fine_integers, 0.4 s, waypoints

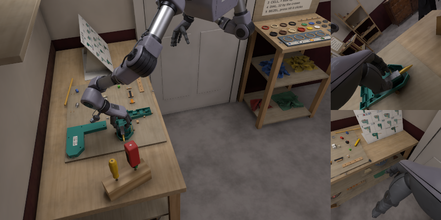R 222 -64 1048, -37 44 -82, 92 6 -39, 96, tips 15 -12 123, 26 105 124, 5 106 125, -16 106 122, -40 102 103. L 121 571 914, -1 0 -100, 63 78 -1, 25, tips 15 -27 124, 22 -67 125, 5 -66 125, -11 -41 62, -27 -39 56. Base. Camera -619 1124 1846, 47 -56 -68, -79 -61 -4
22232,-6436,104850,-18223,-17604,-496,9600,1500,-1205,12306,2592,10543,12443,500,10634,12532,-1610,10619,12174,-3973,10203,10318,12096,57068,91428,-10496,-29497,65,2455,1481,-2717,12411,2231,-6747,12495,500,-6596,12480,-1148,-4099,6155,-2730,-3852,5597,0,0,0

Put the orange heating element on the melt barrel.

22240,-6419,104848,-18226,-17606,-496,9600,1499,-1201,12307,2592,10539,12445,500,10631,12533,-1610,10615,12175,-3972,10200,10320,12077,57058,93204,-10525,-29602,-20,2360,1486,-2635,12413,2231,-6647,12495,500,-6697,12480,-1142,-3962,6583,-2723,-3721,5925,0,-17,3
